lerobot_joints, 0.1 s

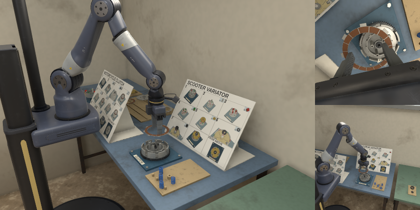R joints 45 42 99 1 40 -32, 353 -286 119, 0 1 -100, -22 -97 -1, 66. Torso joints 574. Base. Camera -159 -1182 639, 47 80 -37, 86 -51 -2
{"j1.pos": 44.5, "j2.pos": 41.7, "j3.pos": 98.5, "j4.pos": 0.7, "j5.pos": 40.3, "j6.pos": -32.1, "grip.pos": 60, "t1.pos": 573.6, "forward.pos": 0.0, "left.pos": 0.0, "turn_left.pos": 0.0}

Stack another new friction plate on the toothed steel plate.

{"j1.pos": 48.6, "j2.pos": 44.5, "j3.pos": 98.6, "j4.pos": -0.2, "j5.pos": 37.2, "j6.pos": -34.8, "grip.pos": 63, "t1.pos": 573.5, "forward.pos": 0.0, "left.pos": 0.1, "turn_left.pos": 0.0}
